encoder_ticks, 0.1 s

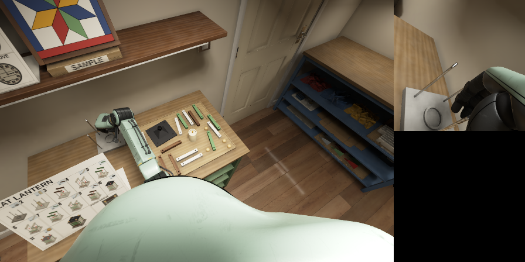R joints -14 26 80 27 -65 -51, 720 256 149, 27 4 -96, 50 85 18, 34, tips 19 30 149, 31 83 150, 8 82 150, -13 48 80. Torso joints 781. Base. Camera 97 -23 898, 52 -18 -83, -33 -95 0
1890,2340,2960,2350,1311,1467,34,19,30,149,31,83,150,8,82,150,-13,48,80,781,0,0,2048

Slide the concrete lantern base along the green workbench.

1890,2334,2923,2361,1352,1444,34,19,29,149,31,83,150,8,83,150,-14,48,79,781,0,0,2048
